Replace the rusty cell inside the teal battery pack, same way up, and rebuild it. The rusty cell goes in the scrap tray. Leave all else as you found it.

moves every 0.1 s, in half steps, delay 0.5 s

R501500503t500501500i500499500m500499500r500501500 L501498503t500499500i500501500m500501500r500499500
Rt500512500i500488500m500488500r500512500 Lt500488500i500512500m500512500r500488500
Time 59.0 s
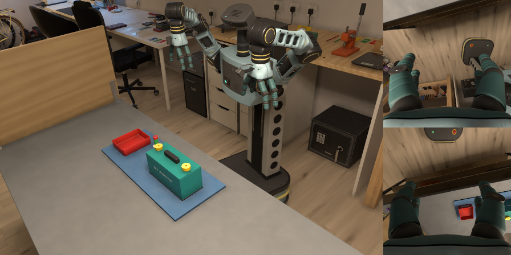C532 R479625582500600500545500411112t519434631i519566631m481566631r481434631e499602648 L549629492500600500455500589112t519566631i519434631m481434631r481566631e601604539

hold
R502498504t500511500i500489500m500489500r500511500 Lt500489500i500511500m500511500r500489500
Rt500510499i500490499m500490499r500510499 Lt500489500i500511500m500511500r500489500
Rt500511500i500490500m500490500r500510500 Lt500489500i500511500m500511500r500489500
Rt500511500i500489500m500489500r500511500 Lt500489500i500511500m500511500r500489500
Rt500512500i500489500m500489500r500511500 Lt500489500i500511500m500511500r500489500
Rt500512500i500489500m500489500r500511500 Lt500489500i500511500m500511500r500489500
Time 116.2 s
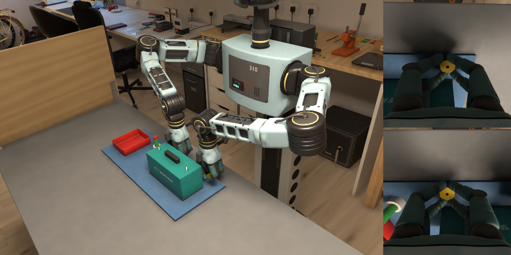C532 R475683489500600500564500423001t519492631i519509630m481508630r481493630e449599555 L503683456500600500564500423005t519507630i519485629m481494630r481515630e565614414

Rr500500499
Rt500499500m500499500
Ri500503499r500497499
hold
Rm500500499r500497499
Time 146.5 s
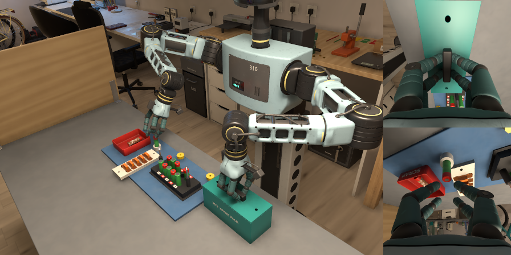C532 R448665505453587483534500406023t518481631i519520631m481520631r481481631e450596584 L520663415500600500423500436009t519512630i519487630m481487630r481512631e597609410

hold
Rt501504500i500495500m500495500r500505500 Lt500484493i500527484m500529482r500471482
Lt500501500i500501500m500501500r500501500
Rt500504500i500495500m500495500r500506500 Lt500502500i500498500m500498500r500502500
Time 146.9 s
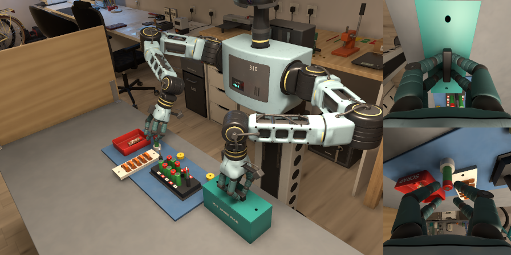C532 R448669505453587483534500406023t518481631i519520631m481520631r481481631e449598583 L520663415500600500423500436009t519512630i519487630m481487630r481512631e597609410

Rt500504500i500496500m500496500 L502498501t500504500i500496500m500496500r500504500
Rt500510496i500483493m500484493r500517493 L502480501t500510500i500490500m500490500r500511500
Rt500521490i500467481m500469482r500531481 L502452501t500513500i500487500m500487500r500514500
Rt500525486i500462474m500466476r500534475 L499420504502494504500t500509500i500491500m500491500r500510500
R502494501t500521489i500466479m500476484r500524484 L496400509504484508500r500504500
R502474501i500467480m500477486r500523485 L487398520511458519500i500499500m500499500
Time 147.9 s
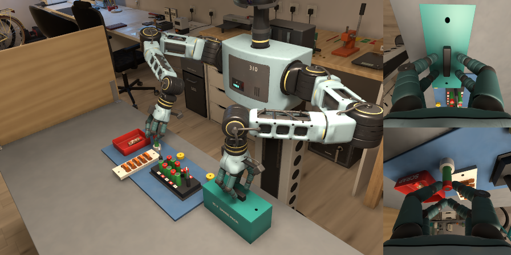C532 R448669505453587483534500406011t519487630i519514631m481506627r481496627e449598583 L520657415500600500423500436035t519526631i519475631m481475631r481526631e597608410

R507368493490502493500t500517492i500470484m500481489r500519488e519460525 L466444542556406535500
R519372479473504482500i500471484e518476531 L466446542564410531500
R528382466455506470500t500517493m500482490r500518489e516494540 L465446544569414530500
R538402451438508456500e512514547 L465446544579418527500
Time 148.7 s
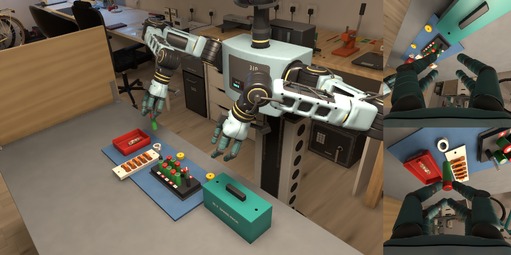C532 R449641503456587478533493406012t519487630i519514631m481506628r481495628e453590589 L510631426456588519499521402036t519526631i519474631m481474631r481526631e607606412

R548440436428502435500i500474487m500484491r500516491 L464448546601448518500
R548442436431500431500 L464448546605456516500
R547442438432498430500 L463452547602464513500
R544446443437498436500t500515494e494522498 L458464551580476511500e482496495
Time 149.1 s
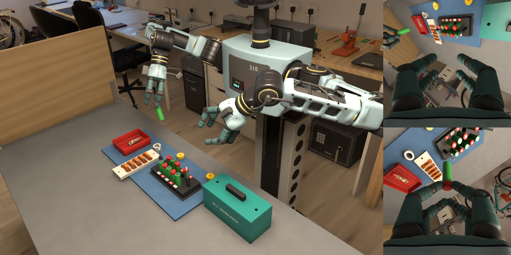C532 R456626493478582448521452415012t519486630i519514631m481506628r481495628e455592597 L504621434433568530534564431036t519526631i519474631m481474631r481526631e614607414

R537456453448496445500 L456478555549488506500
R526472469465496462500 L467490545521496505500
hold
R505496496m500485492r500515491
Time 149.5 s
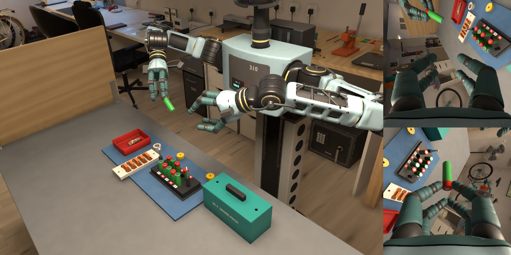C532 R465616481504558419495419442012t519486630i519514631m481506628r481495628e456599601 L497612442417541537540591490036t519526631i519474631m481474631r481526631e617609415

Ri500475487
Rt500514494r500515492 L503498502
L502498501500500500500
hold
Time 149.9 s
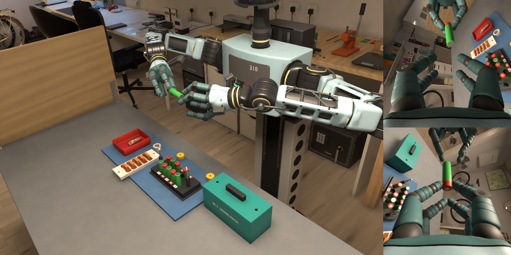C532 R472607472519526405467411469012t519486630i519514631m481506628r481495628e454602600 L490606450411523539536589528036t519526631i519474631m481474631r481526631e613608413

hold
hold
hold
hold
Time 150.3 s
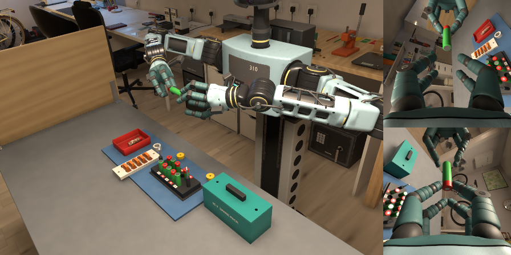C532 R472606472520523405465411471012t519486630i519514631m481506628r481495628e454602600 L489606451411523539535589528036t519526631i519474631m481474631r481526631e612608413

L502500501
R503500502 L503502499
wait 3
L493500514502498501500t500496500i500505500m500505500r500495500
L483500525503498502500
L478500533
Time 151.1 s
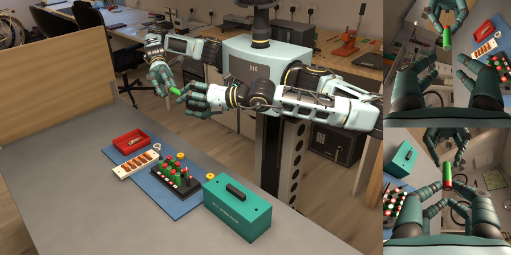C532 R472607472520523405465411471012t519486630i519514631m481506628r481495628e454602600 L489606451411523539535589528036t519526631i519474631m481474631r481526631e612608413

R502498501 L476500532503498502500t500493498i500511497m500511497r500488496
L484500523t500500501i500501500m500501500r500498499
Lt500494499i500511497m500511497r500489497
Lt500502501i500496501m500496501r500504501
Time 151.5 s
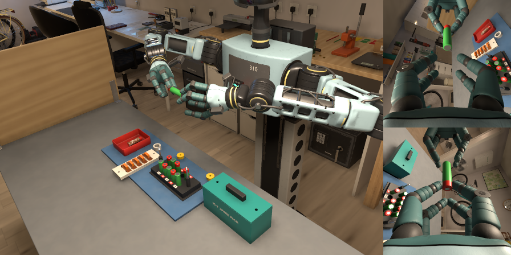C532 R472607472520523405465411471012t519486630i519514631m481506628r481495628e454602600 L489607451411522539535589529032t519524631i519476631m481475631r481524631e612608413

hold
Li500494502
Lm500497501r500504501
Lt500496501i500504501m500504501r500497501
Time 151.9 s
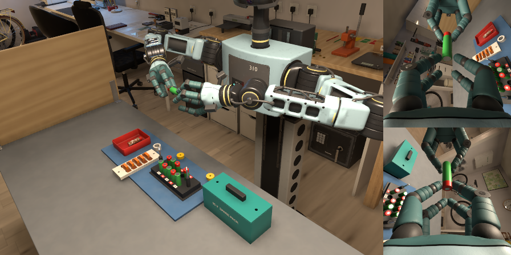C532 R472607472520523405465411471012t519486630i519514631m481506628r481495628e454602600 L485607456410521539534589531021t519520630i519482630m481482630r481517630e607606412

Lt500496500i500505500m500504500
Lt500495500i500506500m500505500
Lt500495500i500506500m500505500r500495500
Lt500496499i500506498m500506498r500495498
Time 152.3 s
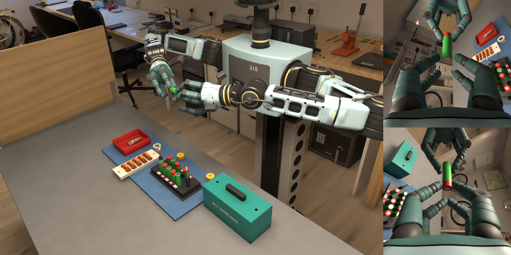C532 R472607472520523405465411471012t519486630i519514631m481506628r481495628e454602600 L485607456410521539534589531025t519520631i519479631m481479631r481520630e607606412

Lt500486493i500522489m500521490r500479490
Lt500477487i500535478m500533480r500467480
Lm500528482
Lt500478489i500533480m500522486r500477486
Lt500479490r500478486
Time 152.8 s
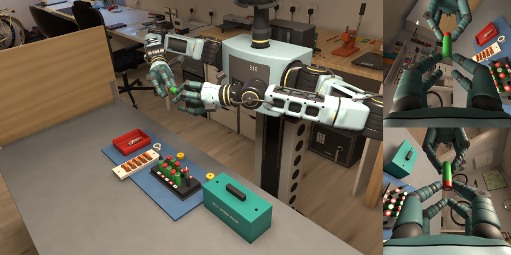C532 R472607472520523405465411471012t519486630i519514631m481506628r481495628e454602600 L485607456410521539534589531016t519516631i519484632m481484631r481516631e607606412

Lt500484493i500526486m500515492r500485492
Lt500490497i500517493m500506498r500494498
Rt500511496i500480491m500489494r500511494 Lt500491497i500515494m500505498r500495498
Rt500504499i500493498m500496498r500504498 Lt500491497m500505498r500495498
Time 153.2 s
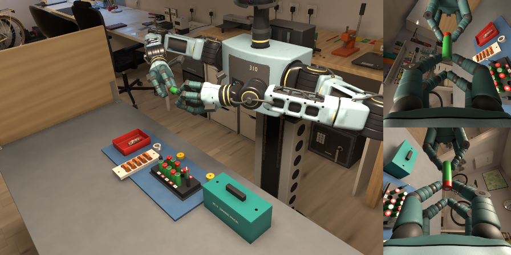C532 R472607471520523405465411471012t519486630i519514631m481506628r481495628e454602600 L485607456410521538534589531011t519513630i519486631m481495627r481505627e607606412

Rt500499500i500501500m500501500r500499500 Li500515494m500505498r500495498
Rt500497500i500503500m500503500r500497500 Lt500491497i500514494m500504498r500496498
R498500506t500495499i500505499m500505500r500495500 Lt500492497
R478500529501502503500t500482500i500517499m500520502r500479502 Lm500503498
R456506550506500506500t500471500i500527500m500532503r500467503 L501502503499500497500i500513495r500497498
R437520557523496523500t500474500i500526500m500533502r500466502 L499510504491498484500
R431538545542488541500t500484500m500524501r500476501 L496520502482494469500
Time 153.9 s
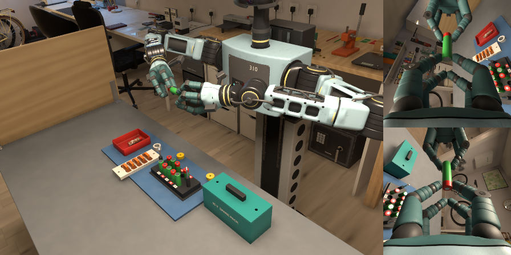C532 R472607472520523405465411471015t519485631i519516631m481507628r481494628e454602600 L485607456410521538534589531013t519514630i519485631m481494628r481506628e607606412

R431554523557480555500 L493532500472490452500r500496498
R434560508565474561500m500506500r500494500e472460435 L492540494466486443500e435440500
R437564501569468559500e469452417 L492544494462484438500t500491497i500514494m500505498r500495498
R437564501570466557500e472446402 L492544497460482437500t500490496i500516493m500506497r500494497
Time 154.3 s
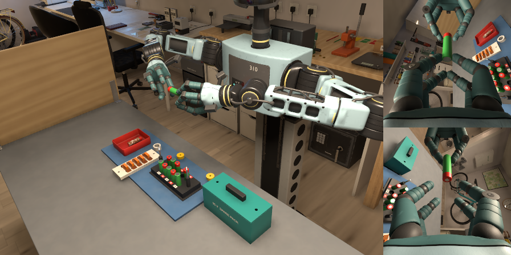C532 R468607476519525405466411470055t519463631i519534631m481528631r481472631e456604604 L485607456410521538534589531013t519515631i519485631m481493628r481506628e607606412

R438564502571460553500m500501500 L493544500460482437500t500488495i500519491m500509496r500491496
R438564502573458549500 L492544502459482439500t500486495i500522490m500511495r500488495
R440566500575454543500 L490546500458482438500t500485494i500524488m500514493r500486493
R441570498574452538500 L490548500457480439500t500483492i500527486m500516491r500484491
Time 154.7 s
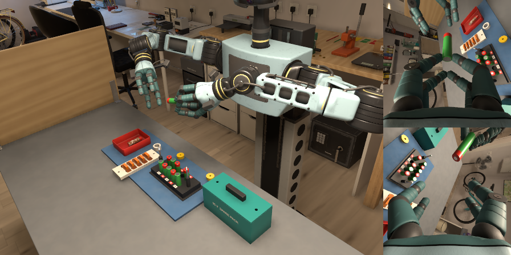C532 R456617481518558421498420440077t519453631i519546631m481546631r481454631e454603601 L483614456418550528556580520013t519514631i519485631m481494627r481506628e600600411

R446584497569454530500e503484371 L490548500455480441500t500482491i500529484m500518489r500482489e379442568
R452600499559460523500e506502388 L490548500455480441500t500483492i500527485m500516490r500484490
R468614500542474516500e503518420 L490548500454482443500t500484493i500527486m500516491r500484491
R484622502522486510500 L491550503456482444500
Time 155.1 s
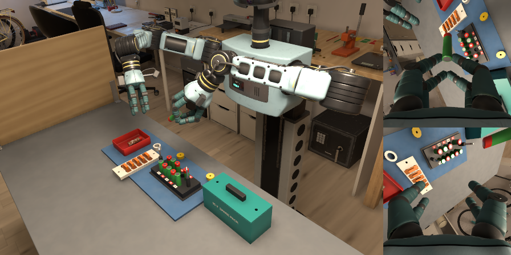C532 R445629482511589455535454418078t519453631i519547631m481547631r481453631e450595584 L482622455441580505580559510012t519514630i519486631m481494627r481506628e584588414

R494618501 L491560503457484449500
R499604502502498504500 L492570504463484455500
R502568501 L496578502474490470500
L500574500
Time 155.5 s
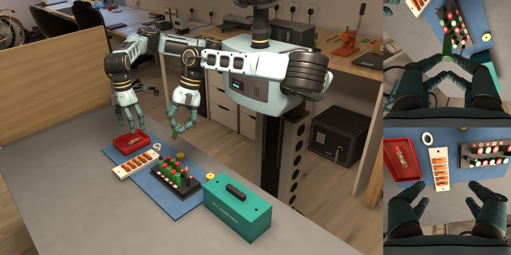C532 R436644482503600493561493421078t519453631i519547631m481547631r481453631e450592563 L481631453473594477595529509012t519513630i519486631m481495627r481505627e564578424

L503552499t500487495i500523489m500512494r500488494
L506526499499500502500t500492497i500516493m500505498r500495498
Lt500494498i500513495m500502499r500498499
hold
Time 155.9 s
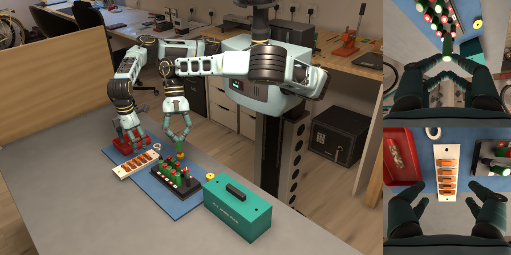C532 R434663483500600500564500423078t519453631i519547631m481547631r481453631e449599558 L479641453504589454599503515012t519513630i519486631m481495627r481505627e544578439

Li500512495
hold
hold
hold
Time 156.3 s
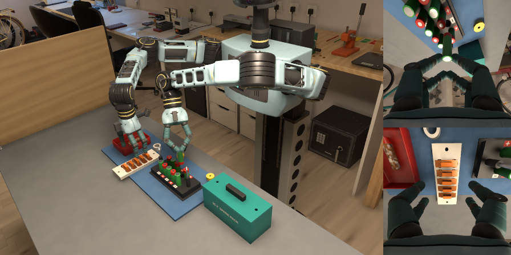C532 R434666483500600500564500423078t519453631i519547631m481547631r481453631e448601558 L479650453508587451599500516012t519514630i519486631m481494628r481506628e539583442

hold
hold
R503498499 L503498499
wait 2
L511524498500500510500e511500488
L517550497503502521500e517504475
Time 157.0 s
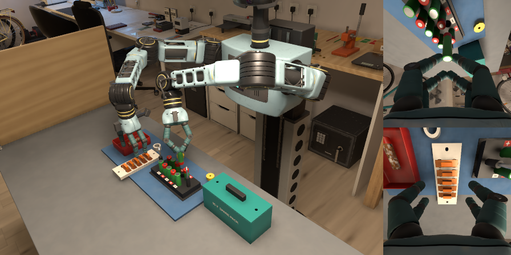C532 R434666483500600500564500423078t519453631i519547631m481547631r481453631e448601558 L479650453508587451599500516013t519515631i519485631m481493628r481506628e539583442

L519568496502502526500e517508471
L518564498503502521500
L512546501501500513500
L507528500
L504512501
L506504502
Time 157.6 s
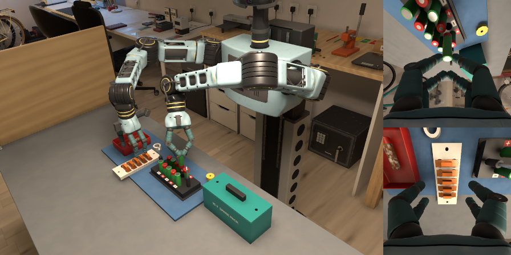C532 R434666483500600500564500423078t519453631i519547631m481547631r481453631e448601558 L480655453502587451599507515013t519515631i519485631m481493628r481506628e540583440

L509502501
hold
L500502500502500494500
L494502498502500487500
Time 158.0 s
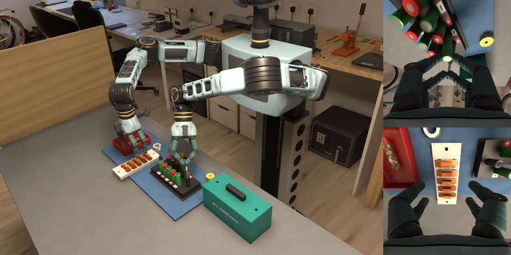C532 R434666483500600500564500423078t519453631i519547631m481547631r481453631e448600558 L482663452495587451598514515013t519515631i519485631m481493628r481506628e541585437

L487504498502500482500
L487506498503500481500
L488506499503500485500
L493508500502500489500
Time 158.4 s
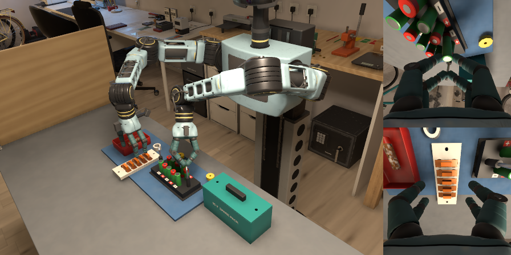C532 R434666483500600500564500423078t519453631i519547631m481547631r481453631e448600558 L483663453495587451598514515013t519515631i519486631m481493628r481506628e542585437

hold
hold
hold
L504508501
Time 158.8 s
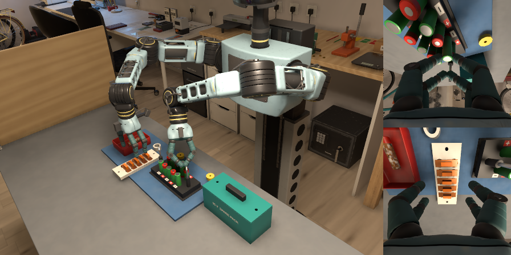C532 R434666483500600500564500423078t519453631i519547631m481547631r481453631e448600558 L480664452504588453599504516013t519515631i519486631m481493628r481506628e539587439

L503516499
L503516499
hold
hold
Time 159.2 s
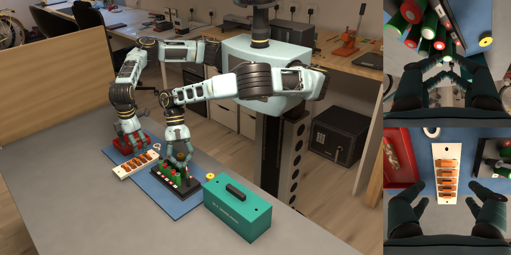C532 R434666483500600500564500423078t519453631i519547631m481547631r481453631e448600558 L480665452507588453599500516013t519515631i519486631m481493628r481506628e537589440

hold
Lt500494498i501510497
Lt500498500i500503499m500501500r500499500
R503500499 Lt500501500i500499500m500499500r500501500
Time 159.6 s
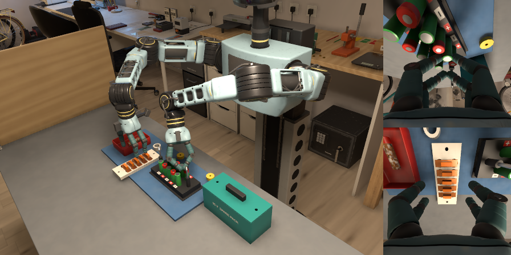C532 R434666483500600500564500423078t519453631i519547631m481547631r481453631e448600558 L480668452507588453599500516013t519515631i519486631m481493628r481506628e536590440

L503494499t500503500i500497500m500497500r500503500
L503476499t500504500i500496500m500496500r500504500
L503450499
L504420501t500501500m500494501r500506501e517462504
L506400499502506497500m500493502r500507502e523454501
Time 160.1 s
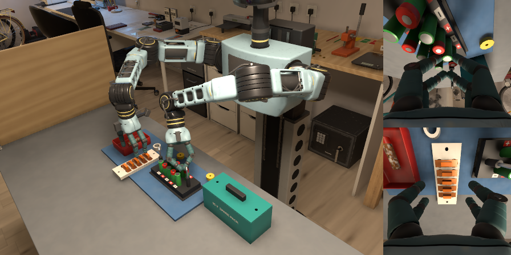C532 R434666483500600500564500423078t519453631i519547631m481547631r481453631e448600558 L480668452507588453599501516014t519515631i519485631m481493628r481507628e536590440

L520396485507528486500m500493502r500507502
L536408469515556474500t500501500m500495502r500506502
R503498499 L555440450522584464500m500496501
L565470440526602457500e584500426
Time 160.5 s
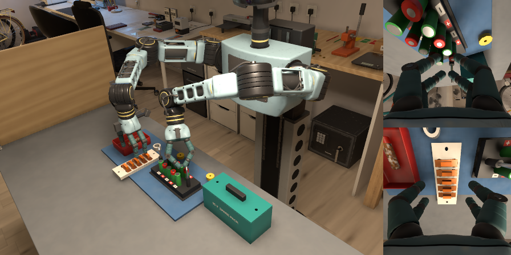C532 R434666483500600500564500423078t519453631i519547631m481547631r481453631e448601558 L480663452507588453599501516022t519519631i519481631m481489628r481510628e537589440

L571492437529612457500e589514425
L571498437528616459500e590520431
L571500437527618463500e594528436
L571500437527620467500e596530444
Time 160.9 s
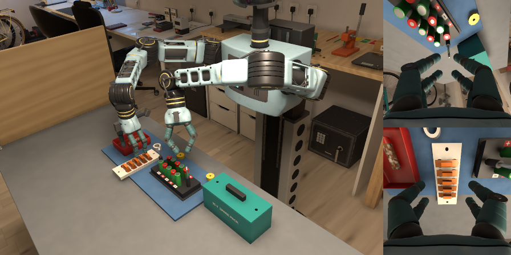C532 R434666483500600500564500423078t519453631i519547631m481547631r481453631e448601558 L483646449506590457600492496022t519519631i519481631m481483630r481518630e544581437

L573502436526622472500
L571500437526622476500
L571500437525624481500
L570500439525624485500e592542475
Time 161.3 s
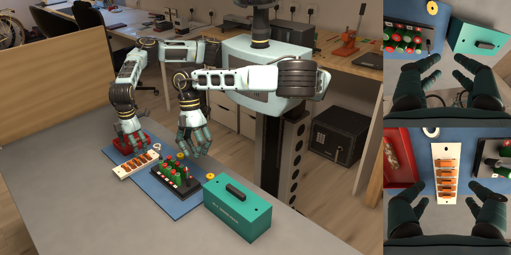C532 R434666482500600500564500423078t519453631i519547631m481547631r481453631e448601558 L494644439504595469572476435023t519520631i519481631m481481631r481519631e559582424

L570504439522626488500e586538483
L568512439522620493500e579536491
L554536452517598497500
L538556468511568498500
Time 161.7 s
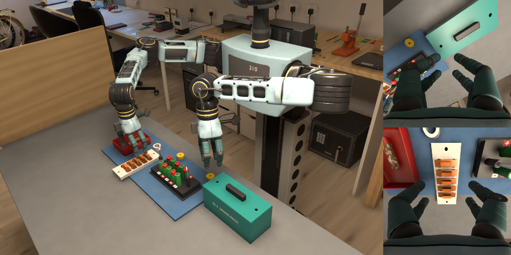C532 R434666482500600500564500423078t519453631i519547631m481547631r481453631e448601558 L506644428502598483507483402023t519520631i519481631m481481631r481519631e576588415

L520550485506538499500
hold
hold
hold
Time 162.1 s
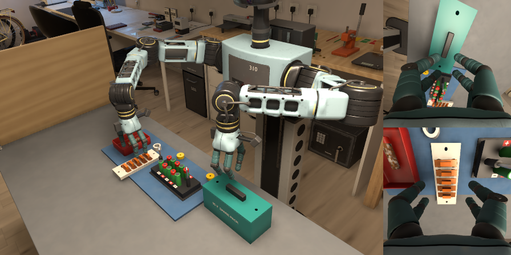C532 R434666482500600500564500423078t519453631i519547631m481547631r481453631e448601558 L517645418500600496440497420023t519520631i519481631m481481631r481519631e592595412

hold
hold
hold
hold
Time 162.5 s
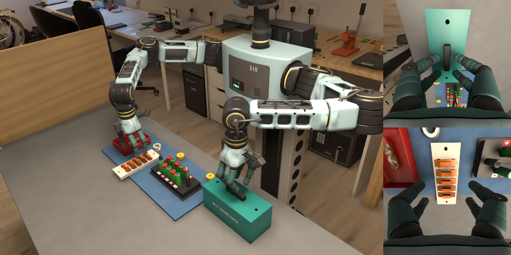C532 R434666482500600500564500423078t519453631i519547631m481547631r481453631e448601558 L521653414500600501423500436023t519520631i519481631m481481631r481519631e597600411

hold
R499500504 L499500504
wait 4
R501526503 L499520504t500502500i500498500m500498500r500503500
R501554503e499518494 L498542506
